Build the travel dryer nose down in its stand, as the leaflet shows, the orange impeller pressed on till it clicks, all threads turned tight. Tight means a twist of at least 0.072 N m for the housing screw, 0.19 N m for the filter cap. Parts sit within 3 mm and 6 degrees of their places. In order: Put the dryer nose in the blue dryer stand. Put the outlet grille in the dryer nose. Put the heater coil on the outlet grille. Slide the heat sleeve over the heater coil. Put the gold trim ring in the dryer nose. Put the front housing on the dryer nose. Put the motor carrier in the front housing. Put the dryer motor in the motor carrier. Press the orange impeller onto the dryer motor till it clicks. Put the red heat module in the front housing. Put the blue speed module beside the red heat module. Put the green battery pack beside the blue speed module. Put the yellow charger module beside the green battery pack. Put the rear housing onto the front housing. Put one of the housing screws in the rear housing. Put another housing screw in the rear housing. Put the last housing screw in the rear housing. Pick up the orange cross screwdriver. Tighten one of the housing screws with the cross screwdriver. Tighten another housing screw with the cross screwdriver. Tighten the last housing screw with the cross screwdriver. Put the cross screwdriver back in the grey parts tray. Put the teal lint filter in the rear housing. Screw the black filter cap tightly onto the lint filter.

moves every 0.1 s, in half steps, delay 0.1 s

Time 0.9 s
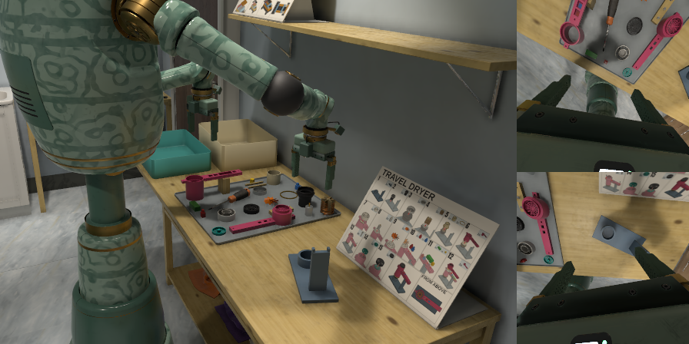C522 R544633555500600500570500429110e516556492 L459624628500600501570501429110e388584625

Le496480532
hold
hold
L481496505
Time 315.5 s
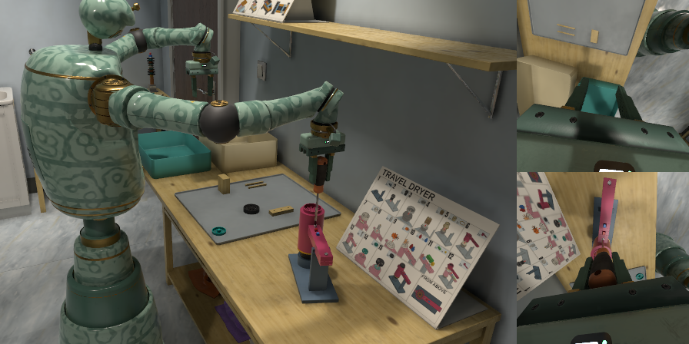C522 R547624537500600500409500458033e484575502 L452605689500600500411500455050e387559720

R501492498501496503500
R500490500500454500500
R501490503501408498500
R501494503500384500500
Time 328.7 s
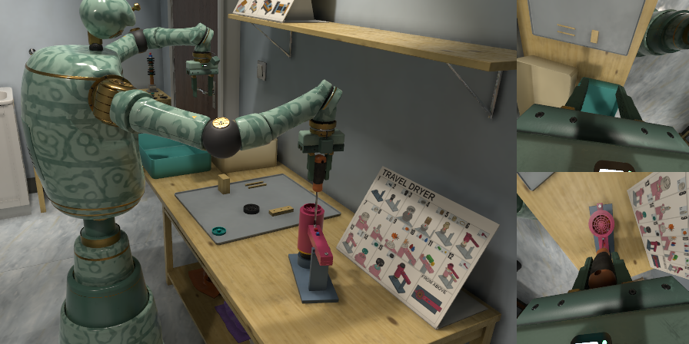C522 R546624538500600500595500533033e484585504 L452605689500600500411500455050e387559720

R495498497500380500500
R497500498500380500500
R497500498500378500500
R497498496500378500500
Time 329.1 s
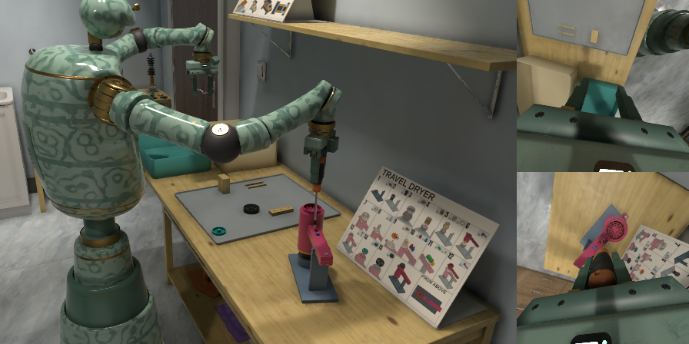C522 R545624538500600500536500593033e484588505 L452605689500600500411500455050e387559720

R498498495501380498500
R500500496501388498500
R499508497500428500500e497508501
R498516499
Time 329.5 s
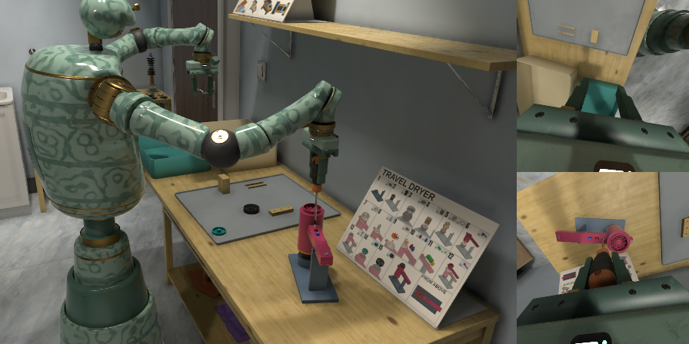C522 R545624537500600501457499590033e484592506 L452605689500600500411500455050e387559720

R498510499500504500500
R497508501500522500500
R499508502499560502500
R501508503499596502500
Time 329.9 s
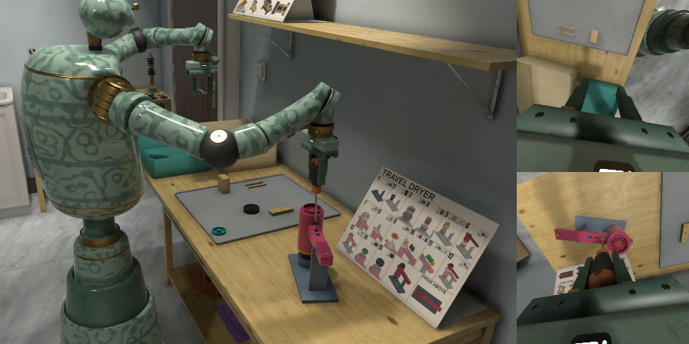C522 R545625537501600501470500595033e484591505 L452605689500600500411500455050e387559720

R501508503499616502500
R501508503500620500500
R502508501500622500500
R502508501499622502500
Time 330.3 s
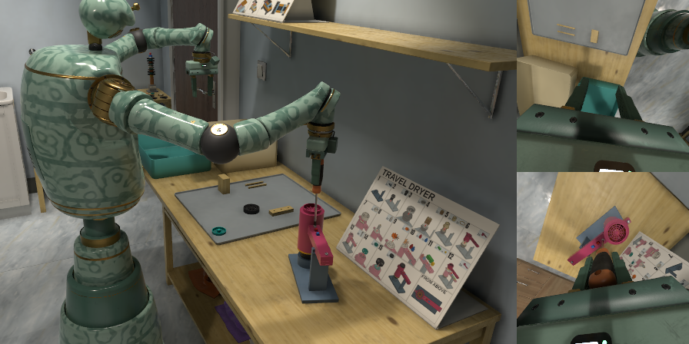C522 R545625538501600500541499591033e484589504 L452605689500600500411500455050e387559720

R504508500499622502500
R503510499499622502500
R503510499499622502500
R504510497499622502500
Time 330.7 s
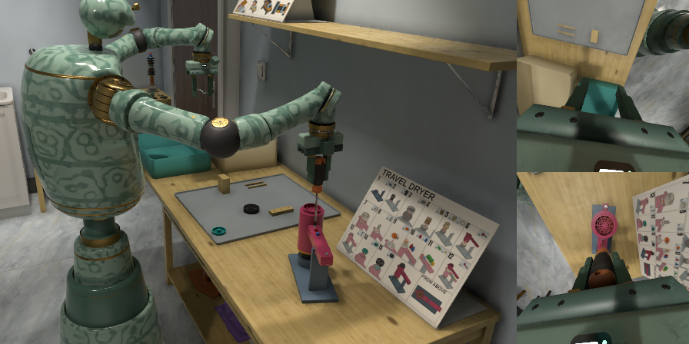C522 R546625539501600500598499519033e484584504 L452605689500600500411500455050e387559720

R505510496501622503500e503496504
R503510495501622503500e503500504
R502510497499622502500e502494501
R500510496499622502500
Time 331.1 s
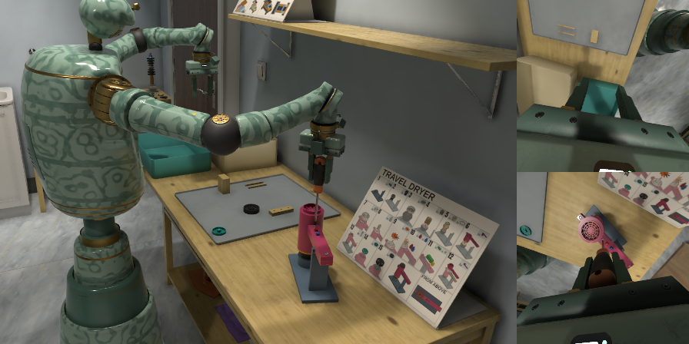C522 R547625538501600500578499438033e484583504 L452605689500600500411500455050e387559720

R501510494501620503500
R499510493501620503500
R498510495501622503500
R498510495501622503500
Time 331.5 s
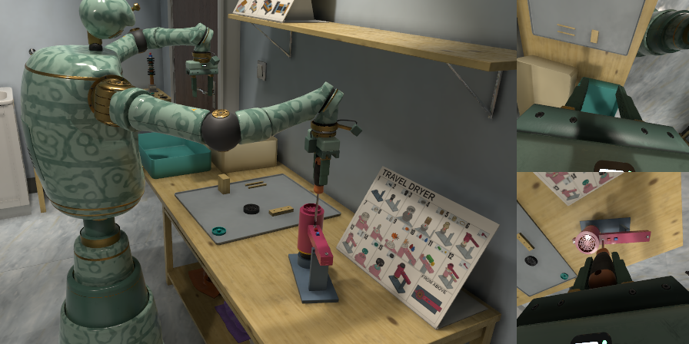C522 R547625538501600500515500401033e484581503 L452605689500600500411500455050e387559720

R498510495501622503500
R496510495501622503500
R496510495501622503500
R496510495502614501500
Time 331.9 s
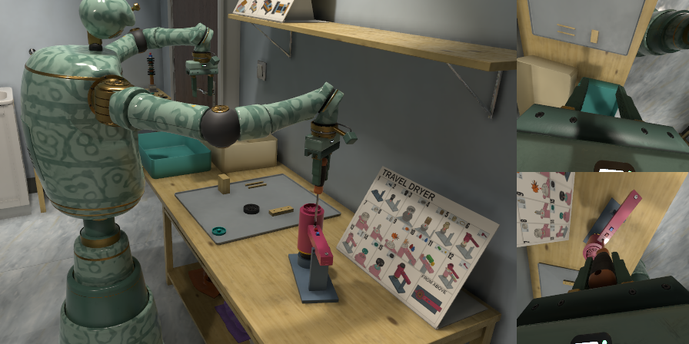C522 R547625537501600499435500424033e484578503 L452605689500600500411500455050e387559720

R497510498502574501500
hold
R500510500501508503500
hold
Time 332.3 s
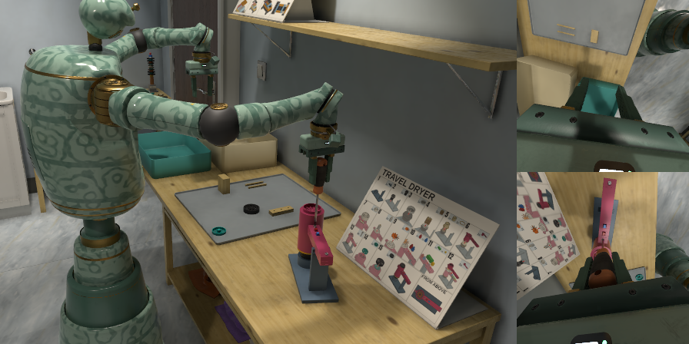C522 R546625537500600500409500458033e484577502 L452605689500600500411500455050e387559720

hold
R498500499
R498492499502496501500
R500490500500456500500
R501492503500410500500
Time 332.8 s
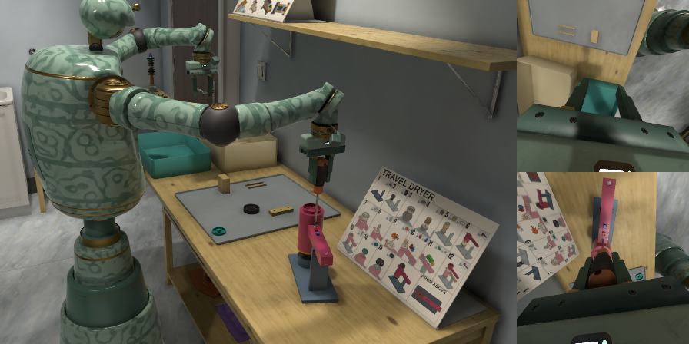C522 R547624536500600501411500454033e484576502 L453605689500600500411500455050e387559720

R501498503500386500500
R501500503500382500500
R501500503500378500500
R500498504500378500500
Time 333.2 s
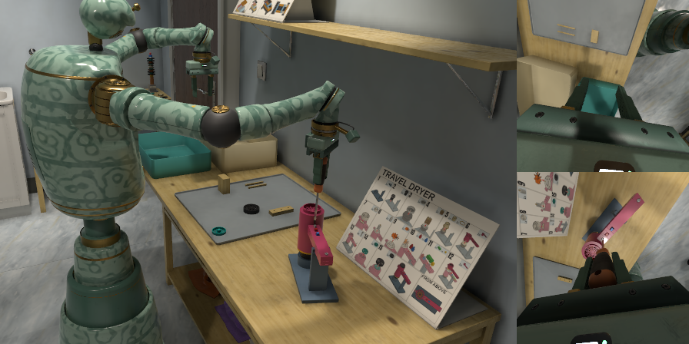C522 R547624537500600500472500404033e484579503 L452605689500600500411500455050e387559720

R498498503498380499500
R497500505498380499500
R497500505500380500500
R496500503500380500500
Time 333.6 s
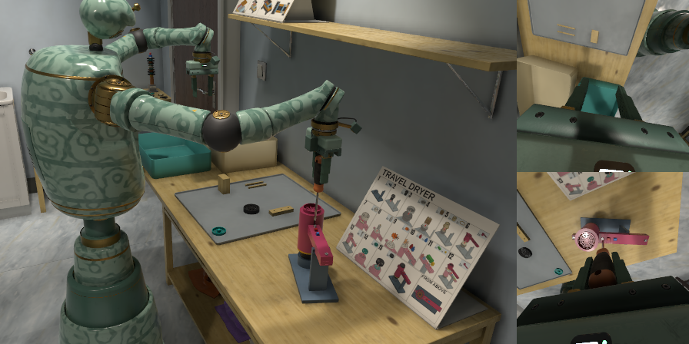C522 R547624538500600499546500411033e485581504 L452605689500600500411500455050e387559720

R495498502500378500500
R495498502500380500500
R495498502500380500500
R496500500498380499500
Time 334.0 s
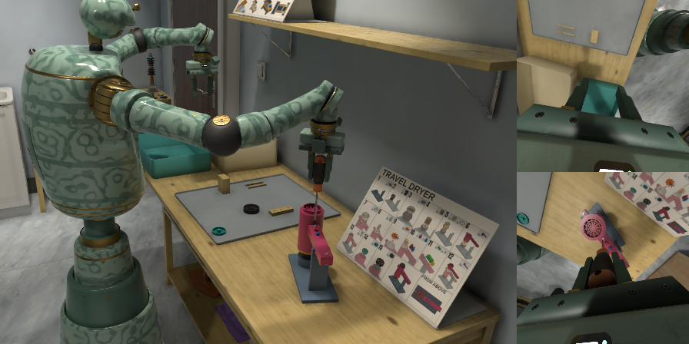C522 R546624538500600500599500489033e484585505 L452605689500600500411500455050e387559720

R496498500500378500500
R495498497500380500500
R495500497500378500500
R496500495501380498500
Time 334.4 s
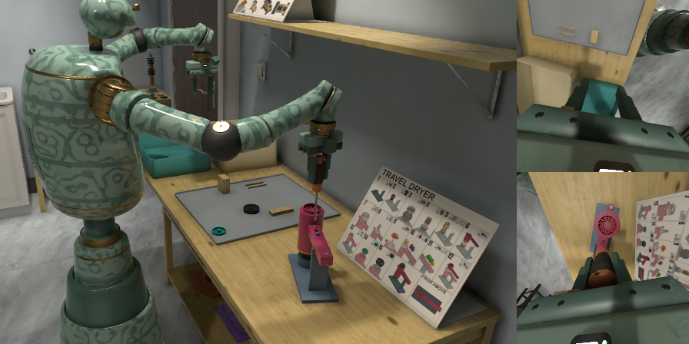C522 R545624538500600500579500561033e484588505 L452605689500600500411500455050e387559720

R497498496500380500500
R497498496500380500500
R497500496500380500500
R499500497501386498500e499510502
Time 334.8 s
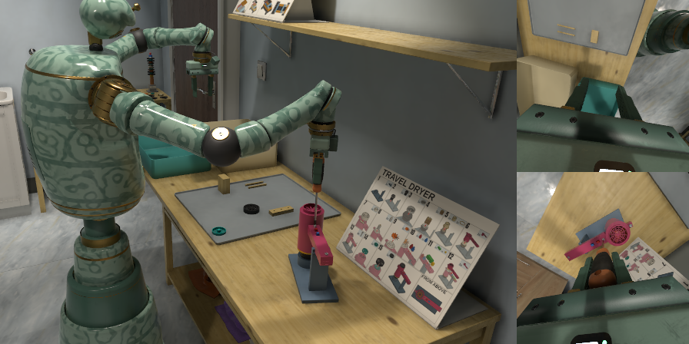C522 R545624537500600500493500600033e484592506 L452605689500600500411500455050e387559720

R499508497500428500500
R499514497
R498512499500504500500
R498510499500522500500
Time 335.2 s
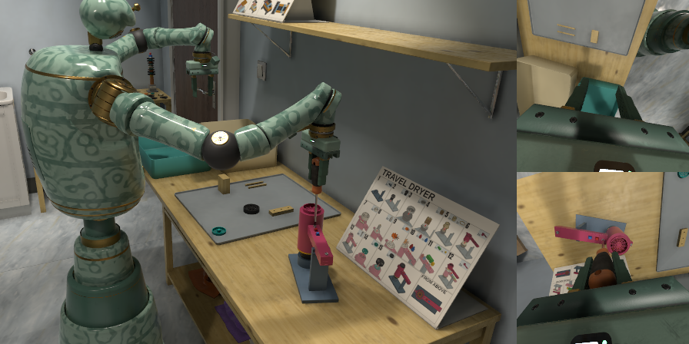C522 R545625537500600501453500588033e484593506 L452605689500600500411500455050e387559720

R499510502499558502500
R501508503499596502500
R501508503499616502500
R501508503500622500500
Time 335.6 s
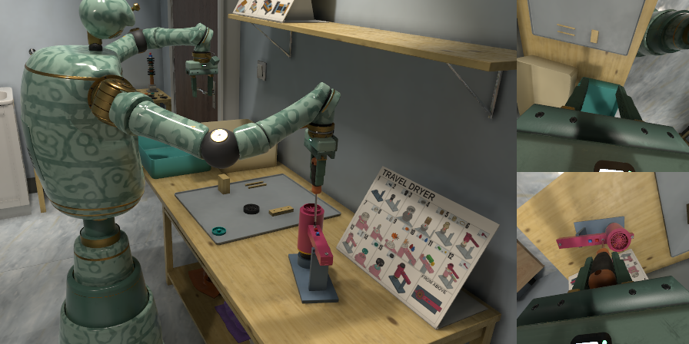C522 R545625538501600500499500600033e484590505 L452605689500600500411500455050e387559720

R502508501500622500500
R503508502499622502500
R504508500499622502500
R503508499499622502500
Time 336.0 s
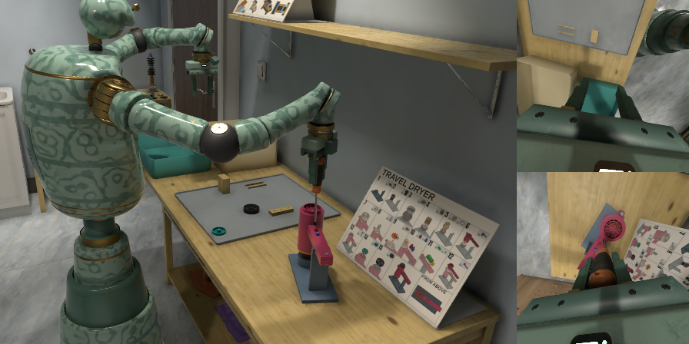C522 R545625539501600500575499566033e484587504 L452605689500600500411500455050e387559720

R504508497499620502500
R504508497499622502500
R502508497499622502500
R503508495499622502500e501498503
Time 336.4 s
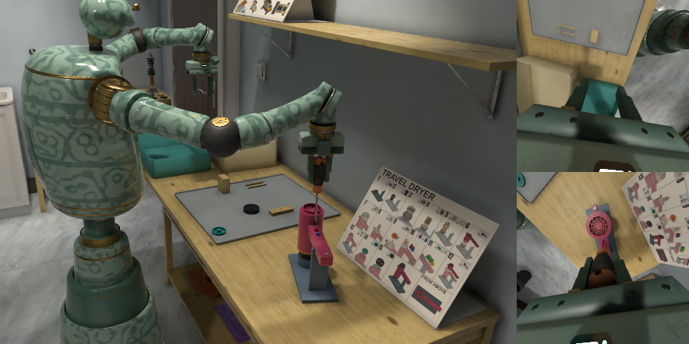C522 R546625539501600500600499497033e484584504 L452605689500600500411500455050e387559720

R501508494499620502500
R501508494498622503500
R501508494501622503500
R499508493501622503500
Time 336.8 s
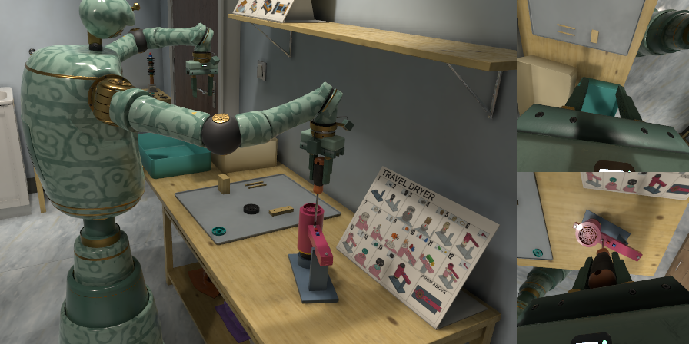C522 R547625538501600500555499416033e484582504 L452605689500600500411500455050e387559720

R498508495501622503500
R498508495501622503500
R496508495501620503500
R496508495501622503500
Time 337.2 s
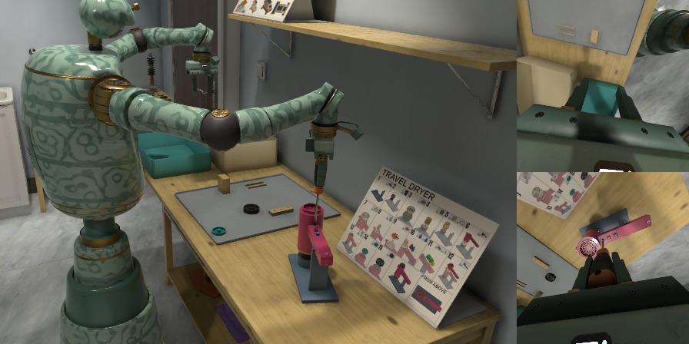C522 R547625537501600500483500401033e484580503 L452605689500600500411500455050e387559720

R496508495501622503500
R496508495501614503500
R497508498501574503500
R498508499501530503500
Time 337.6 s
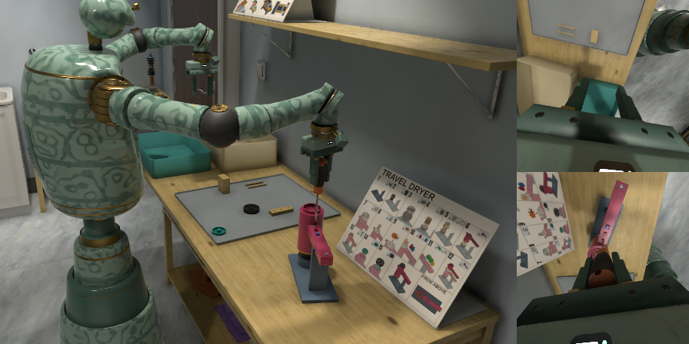C522 R547625537500600500415500447033e484577502 L452605689500600500411500455050e387559720

hold
hold
R497498501500504500500
R497490501500498500500
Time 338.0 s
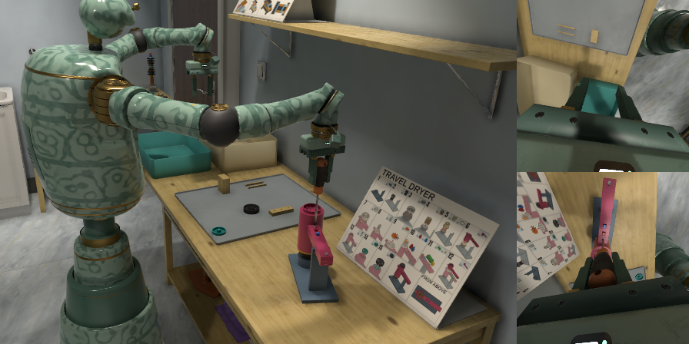C522 R547625536500600500409500458033e484577502 L452605689500600500411500455050e387559720

R500490500502456501500
R502494501500410500500
R501498503500384500500
R501498503500380500500
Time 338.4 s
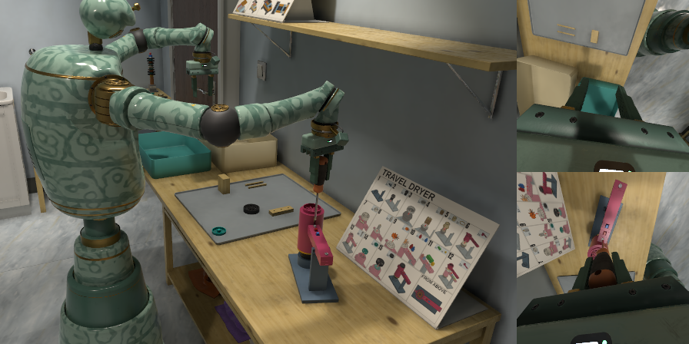C522 R547624537500600500426500433033e484577502 L452605689500600500411500455050e387559720

R501498503500380500500
R500500504498380499500
R498500503498378499500
R498498503500378500500
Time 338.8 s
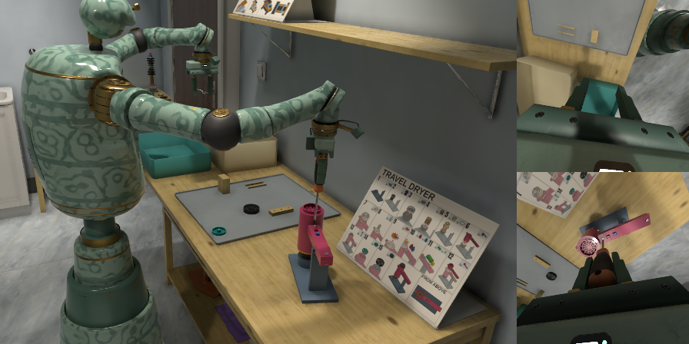C522 R547624537500600500504500400033e484580503 L452605689500600500411500455050e387559720

R498498503500378500500
R495500504500380500500
R495500504498380499500
R495500502498380499500
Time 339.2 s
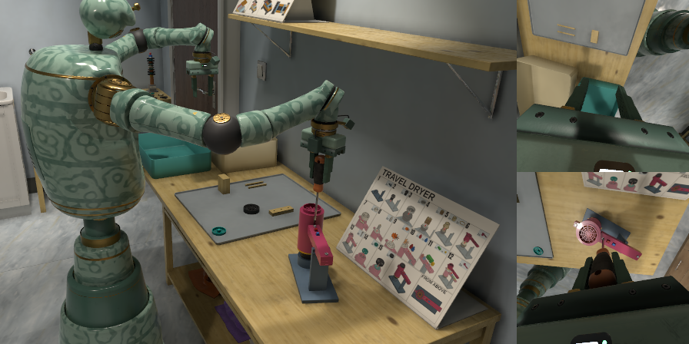C522 R547624538500600500579500439033e485583504 L452605689500600500411500455050e387559720

R496498500500380500500
R494498499500380500500
R494498499500380500500
R494500499500378500500
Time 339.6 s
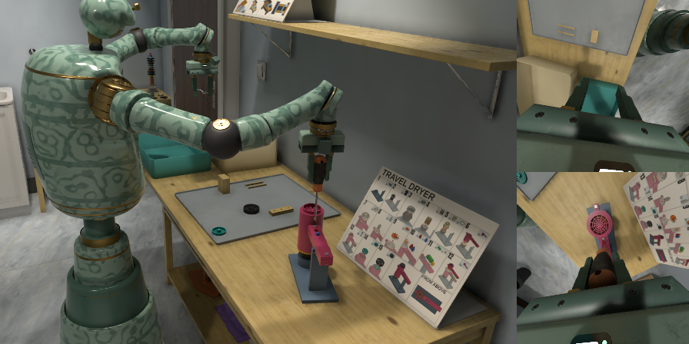C522 R546624538500600500598500521033e484586505 L452605689500600500411500455050e387559720

R497500498500380500500
R497500496500380500500
R497498496500378500500
R497498496501378498500
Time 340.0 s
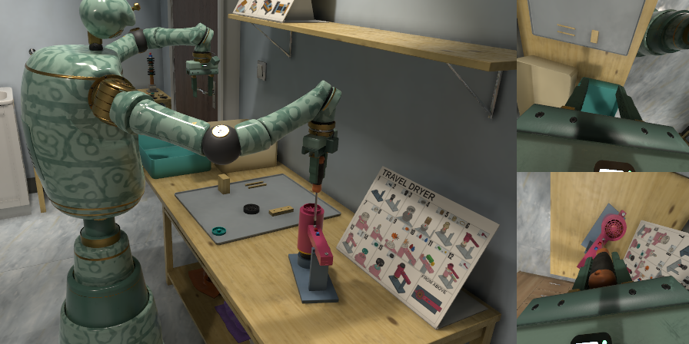C522 R545624538500600500537500593033e484591506 L452605689500600500411500455050e387559720

R497498496501378498500e499512502
R498500495498388499500e499500497
R500506496498428499500
R499514497
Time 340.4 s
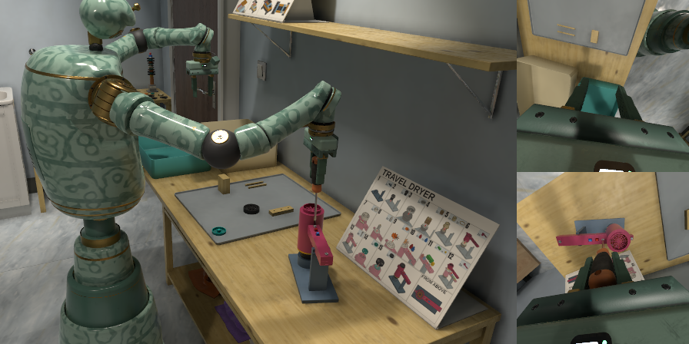C522 R545624537500600500464500593033e484592506 L452605689500600500411500455050e387559720

R498512499502502501500
R498508499500522500500
R499508502499560502500
R500508504499596502500
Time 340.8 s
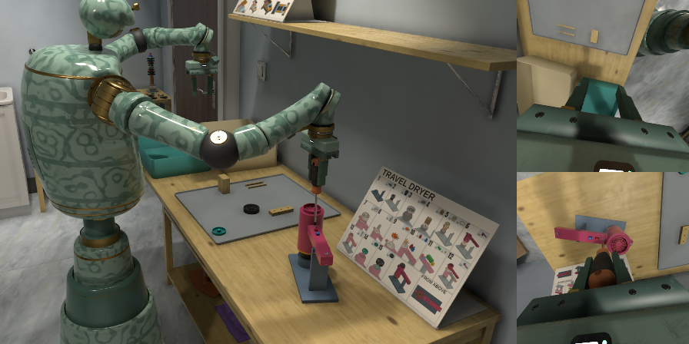C522 R545625537501600501458500591033e483593505 L452605689500600500411500455050e387559720

R500508504499616502500
R501508503500620500500
R502508501502622501500
R502508501501622503500
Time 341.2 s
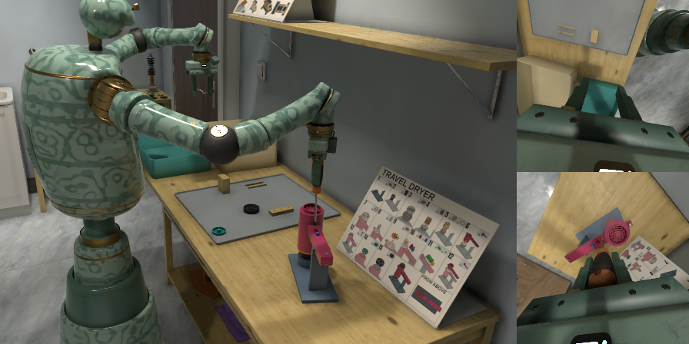C522 R545625538501600500541499591033e484588504 L452605689500600500411500455050e387559720

R504508500499622502500
R504508500499622502500
R503508499499622502500
R504508497499622502500
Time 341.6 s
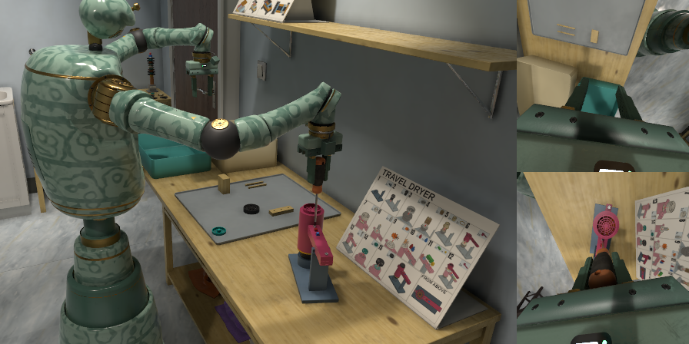C522 R546625539501600500596499529033e484585504 L452605689500600500411500455050e387559720

R502508497499620502500e503498504
R503508495499620502500
R501506494499622502500
R501506494501622503500
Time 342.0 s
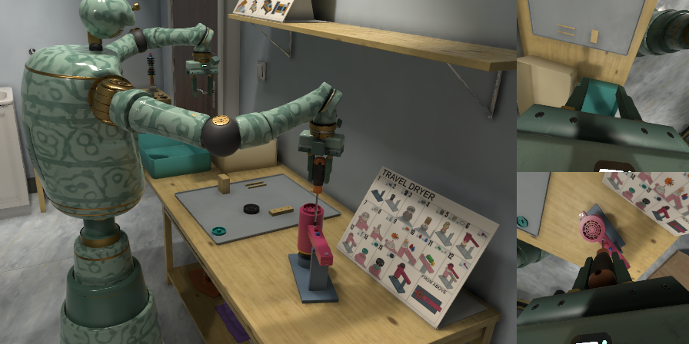C522 R547625539501600500590499456033e484584504 L452605689500600500411500455050e387559720

R501506494501622503500
R498506495499622502500
R498506495499622502500
R498506495501620503500
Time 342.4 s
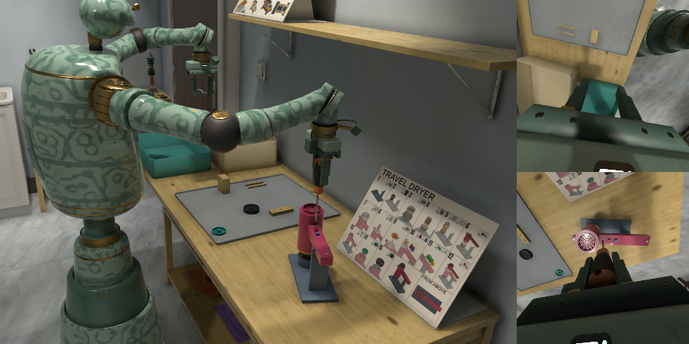C522 R547625538501600500525500403033e484581503 L452605689500600500411500455050e387559720

R497506494501620503500
R496506495501622503500
R496506495501622503500
R495506497501614503500
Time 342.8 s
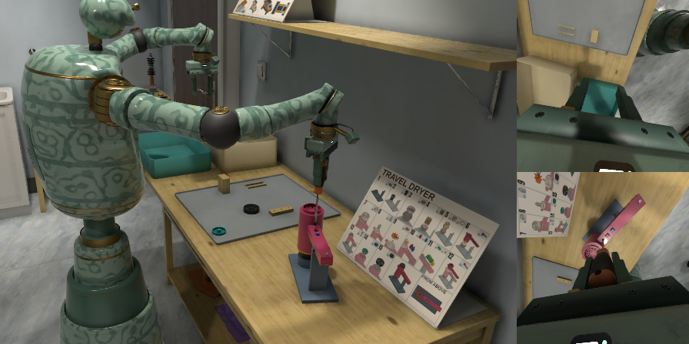C522 R547625537501600500435500424033e484578502 L452605689500600500411500455050e387559720

R497506498501574503500
hold
hold
hold
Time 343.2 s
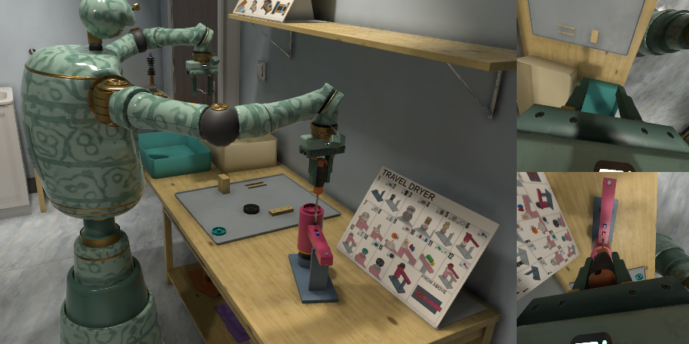C522 R547625536500600500409500458033e484577502 L452605689500600500411500455050e387559720

R498498499500504500500
R498490499500498500500
R500488500500456500500
R501492503500410500500
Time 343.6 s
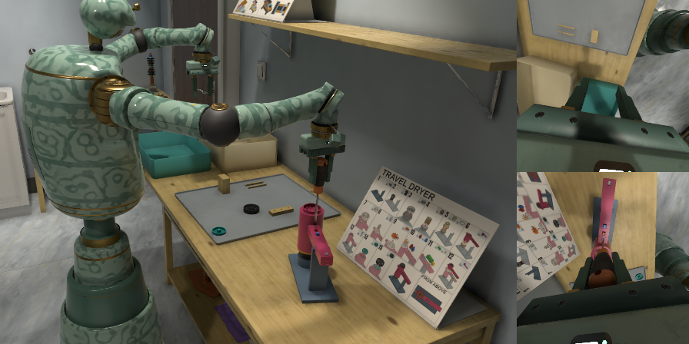C522 R547624536500600500411500455033e483577502 L452605689500600500411500455050e387559720

R501498503500386500500
R501500503499380502500
R500500504500380500500
R500500504500378500500
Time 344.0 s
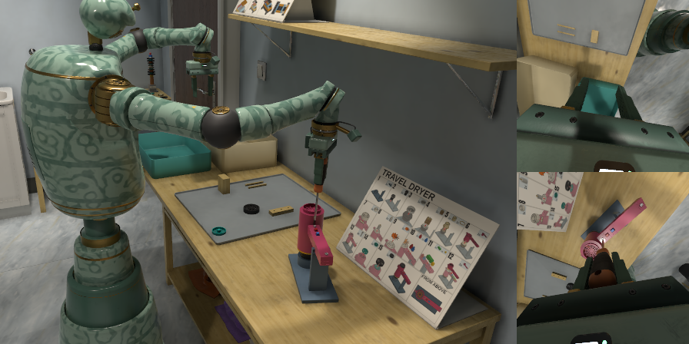C522 R547624537499600500482500402033e484579503 L452605689500600500411500455050e387559720

R498498503500378500500
R498498503498380499500
R498498503498378499500
R495498504500380500500
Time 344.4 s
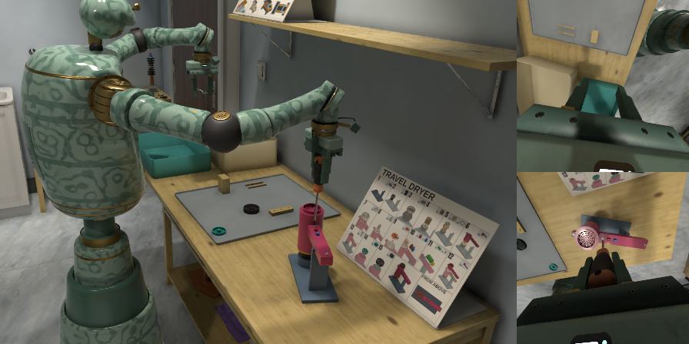C522 R547624538500600499564499423033e485582504 L452605689500600500411500455050e387559720

R495500502500378500500
R495500502500378500500
R495498502500380500500
R496498500500380500500
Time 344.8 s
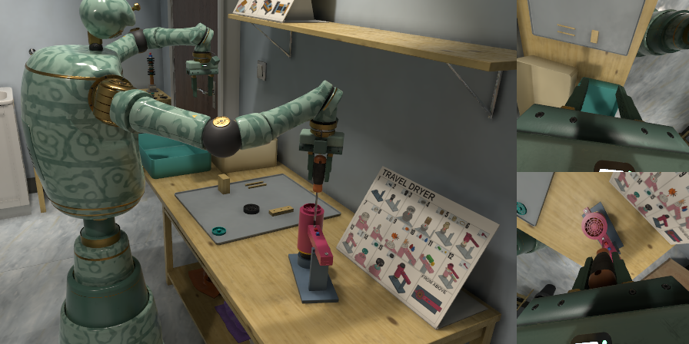C522 R546624538500600500599500489033e484585504 L452605689500600500411500455050e387559720

R494500499500380500500
R495500497500380500500
R495498497500380500500
R497498498500378500500
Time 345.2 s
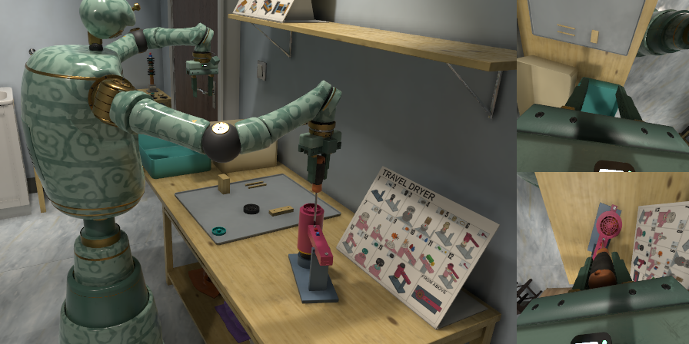C522 R545624538500600500565500576033e484589505 L452605689500600500411500455050e387559720

R497498496501378498500
R498500495501378498500
R498500495500380500500e498512503
R499500497498388499500
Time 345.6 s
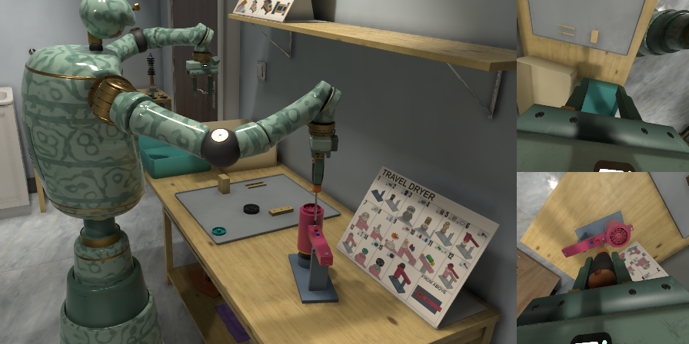C522 R545624537500600501483499599033e484592506 L452605689500600500411500455050e387559720

R499498497500428500500
R498498499500472500500
hold
hold
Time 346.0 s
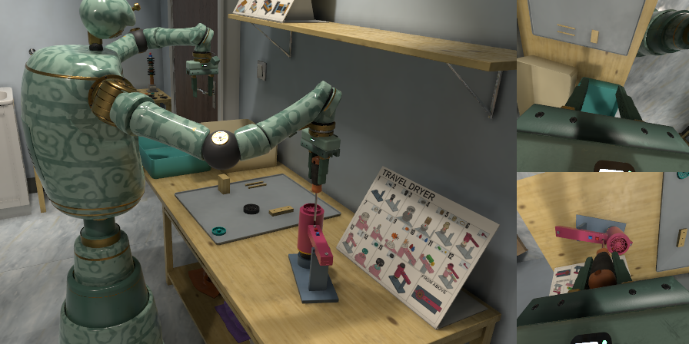C522 R545624537500600500452500588033e484593506 L452605689500600500411500455050e387559720

R498508499500502500500
R500514500500504500500
R500512500500508500500
R497508501500520500500
